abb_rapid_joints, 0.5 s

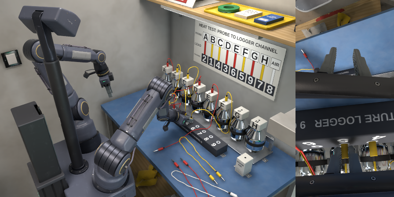R joints -25 68 -1 89 -129 42 136, 646 17 70, 84 -2 -55, 3 100 0, 12. L joints 43 -21 29 127 -3 58 -41, 287 272 262, 16 -8 -98, 44 90 0, 31. Torso joints 512. Base. Camera -215 -931 1030, 44 72 -54, 83 -55 -5
T_ROB_R: MoveAbsJ [-24.6,68.2,-0.8,88.6,-128.5,42.3,136.4], vmax, fine, tool0;
T_ROB_R: g_MoveTo 12.5;
T_ROB_L: MoveAbsJ [43.4,-21.1,29.2,127.3,-2.5,58.4,-41.3], vmax, fine, tool0;
T_ROB_L: g_MoveTo 31.5;
Set_torso [512.2];
Set_base [0.0,0.0,0.0];

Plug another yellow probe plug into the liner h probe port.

T_ROB_R: MoveAbsJ [-28.0,60.7,-0.4,98.4,-125.1,44.1,136.7], vmax, fine, tool0;
T_ROB_R: g_MoveTo 24.5;
T_ROB_L: MoveAbsJ [43.4,-21.3,29.1,127.3,-2.4,58.5,-41.4], vmax, fine, tool0;
Set_base [0.1,0.0,0.0];
